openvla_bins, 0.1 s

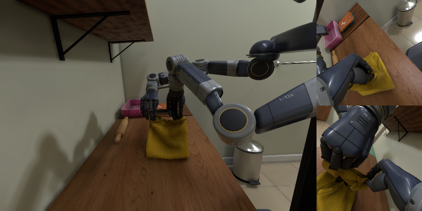R -22 55 672, 1 99 -12, -11 -12 -99, 0, tips 15 38 124, 22 51 126, 7 50 125, -13 47 121, -28 49 109. L 99 52 661, 6 100 -3, 0 -3 -100, 0, tips 14 -40 125, 19 -55 125, 2 -53 125, -13 -48 122, -28 -50 109. Base. Camera 394, -5 -96 -27

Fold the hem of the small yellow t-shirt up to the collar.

129 131 136 127 128 127 0 128 128 128 128 128 128 128 128 128 128 128 128 128 128 128 129 130 136 127 128 128 0 128 128 128 128 128 127 128 128 128 128 128 128 128 128 128 128 128 128
